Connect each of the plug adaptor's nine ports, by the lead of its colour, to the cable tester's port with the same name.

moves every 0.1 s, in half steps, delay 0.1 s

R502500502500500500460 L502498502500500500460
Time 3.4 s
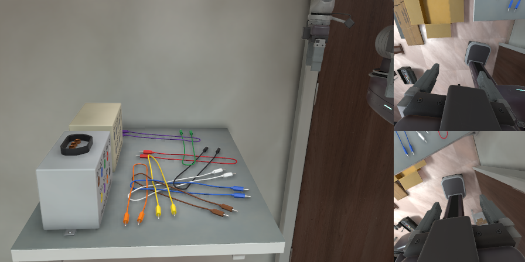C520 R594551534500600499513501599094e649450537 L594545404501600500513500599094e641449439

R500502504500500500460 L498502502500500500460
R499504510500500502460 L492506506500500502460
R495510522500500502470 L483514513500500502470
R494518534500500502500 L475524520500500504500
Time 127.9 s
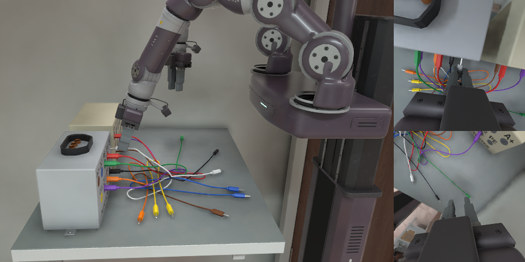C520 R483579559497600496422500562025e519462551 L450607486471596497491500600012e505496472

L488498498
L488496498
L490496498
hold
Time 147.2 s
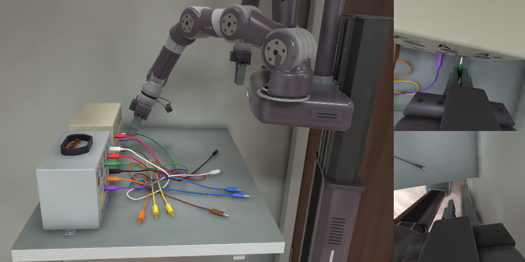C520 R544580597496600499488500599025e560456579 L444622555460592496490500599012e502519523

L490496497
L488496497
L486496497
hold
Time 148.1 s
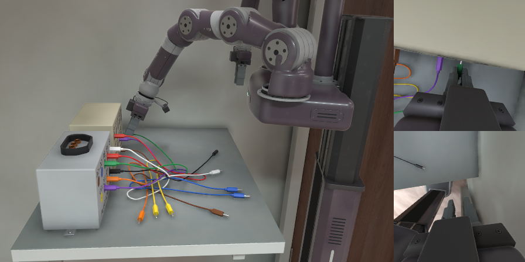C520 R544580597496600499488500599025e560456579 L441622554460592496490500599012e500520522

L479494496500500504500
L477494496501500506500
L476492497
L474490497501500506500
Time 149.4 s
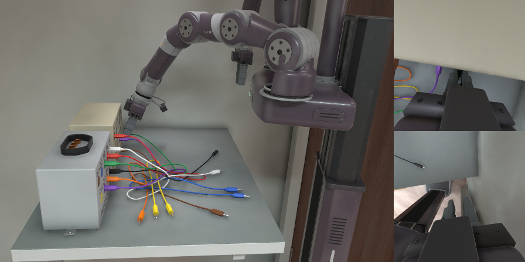C520 R546580597495600499488500599025e560456579 L440622554461592496490500600012e499523521

hold
L480496498501500506500
L498498498500500502510
L502498498500500500508
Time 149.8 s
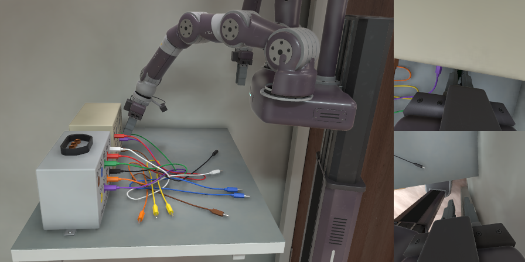C520 R545580597495600499488500599025e560456579 L440622554462592496490500600012e499521521

hold
L506496499
hold
L504496500500500502500
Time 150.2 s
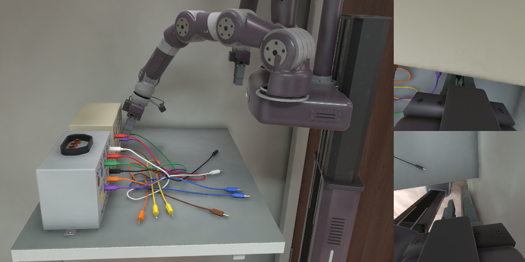C520 R544580597496600499488500599025e560456579 L440622554462592496490500599020e499521522

L502496498
L504490496
L512478495
L525464493502500496500
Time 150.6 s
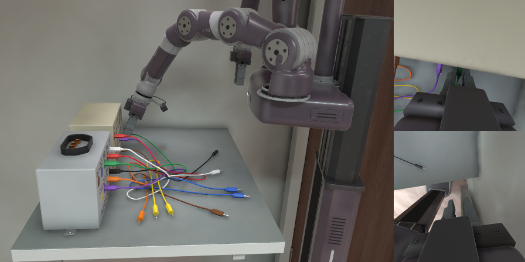C520 R544580597496600499488500599025e560456579 L440621554461592496490500599020e500518522

L541454488501502492500
L558452476500516484500
L569452467500530478500
L570460460498546478500
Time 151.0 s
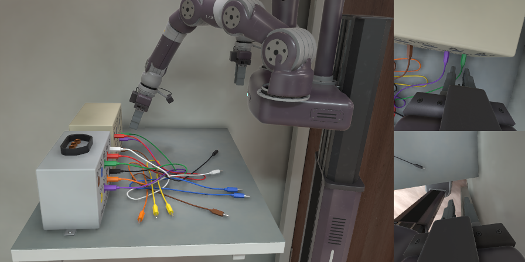C520 R544580597496600499488500599025e560456579 L450612551469595500498500600020e503502518

L566470461496558480505
L561478463494564483500
L559482466494566485500
L555486466495566486500
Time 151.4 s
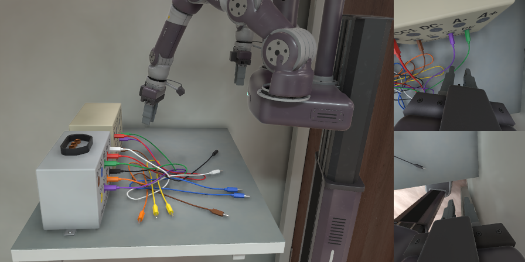C520 R544580597496600499488500599025e560456579 L463606544483598507540500592025e505491512

L551490467493568491500
L551492467493568493500
L551492467493566495500
L547494467496566496500
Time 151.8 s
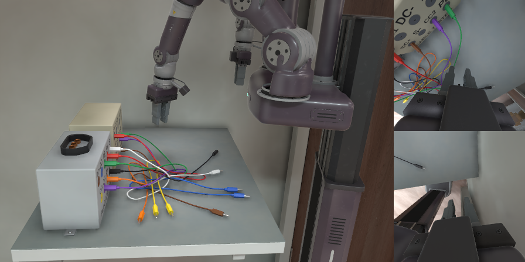C520 R544580597496600499488500599025e560456579 L474603537493599508579500562025e507485509

L545496465498566496500
L545498465498566498500
L547500467498568500500
L547502467500568500500e507486489
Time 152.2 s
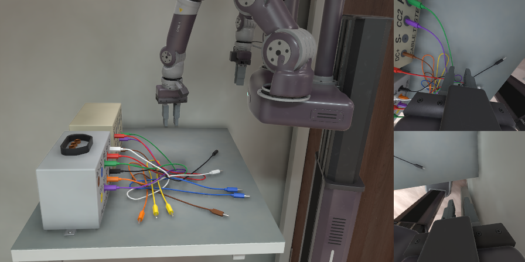C520 R544580597496600499488500599025e560456579 L484603530498600508599500517025e509482506

L545504467504566500500e505490487
L545506467506566499500
L545508469506568497500
L543510469508568495500
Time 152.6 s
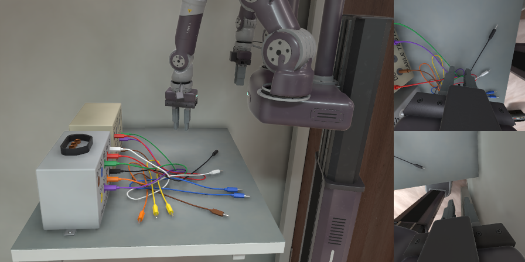C520 R544580597496600499488500599025e560456579 L493604524504599511595500468025e511481502

L541514470510568495517
L541520470511566491500
L543528467513562487500
L545544465514546484500
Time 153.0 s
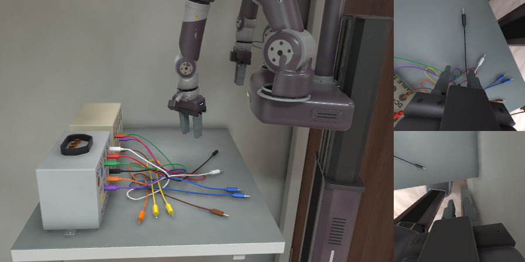C520 R544580597496600499488500599025e560456579 L502608517516598514568499427042e511486497

L546556463514528482500
Re500502500 L543560465511514487500e493564475
Re500502500 L537556472505506491500e510560477
L536544478e516546482
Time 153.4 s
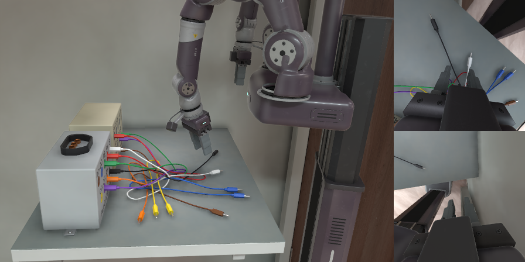C520 R544580597496600499488500599025e560456579 L512620510530594518553500415042e509500492

Re500500500 L534530482502500500500e521528488
L521514490e515514490
hold
hold
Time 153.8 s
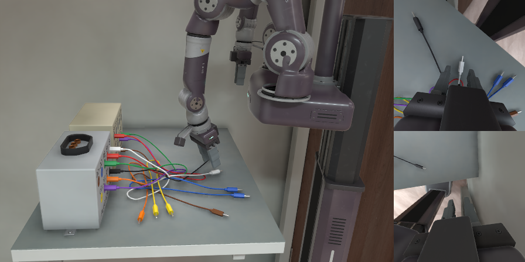C520 R544580596496600499488500599025e560456579 L517626508531593519553500415042e512504490

L500498498
hold
hold
hold
L502500498498498502483
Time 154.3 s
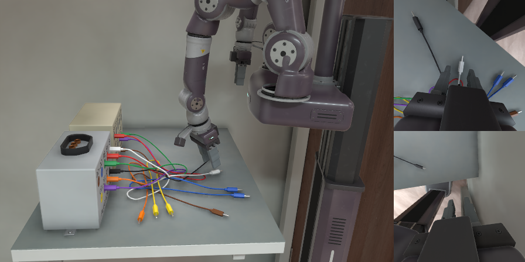C520 R544580596496600499488500599025e560456579 L517626508531593519553500415042e512503490

L504502498
L508506499496496504500
L510514499495496509500
L510522497497496506500
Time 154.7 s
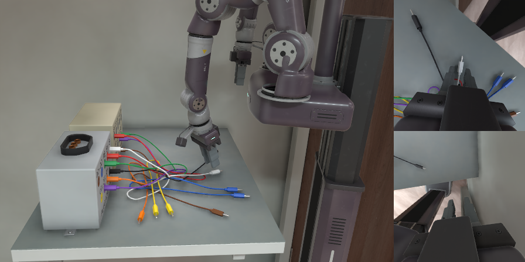C520 R544580596496600499488500599025e560456579 L518627508527595518555500416025e514504491

L506526497498498504500
L504526498
L500522498
L500516498
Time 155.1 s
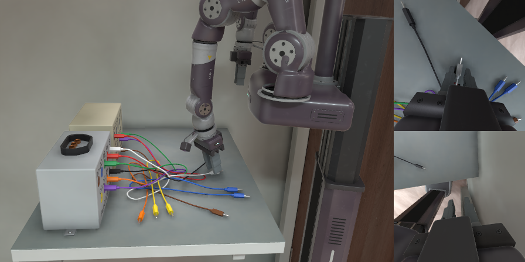C520 R544580596496600499488500599025e560456579 L519633507525595516556500417025e515509492

L500508498
L502504498
hold
hold
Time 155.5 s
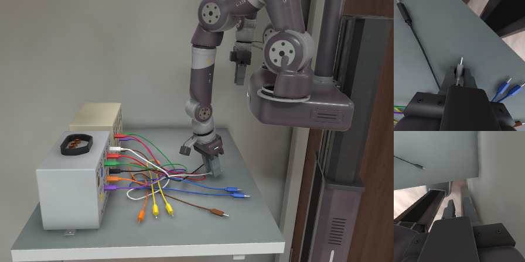C520 R544580597496600499488500599025e560456579 L519634507525595517556500417025e515510492

hold
hold
L502502500505500493500
L502504500509500489475
L502506500505500491500
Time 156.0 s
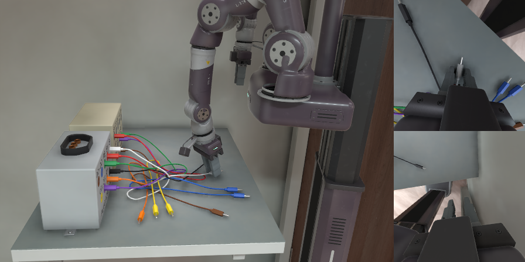C520 R544580596496600499488500599025e560456579 L520634506529594519556500417012e513511490

hold
hold
hold
hold
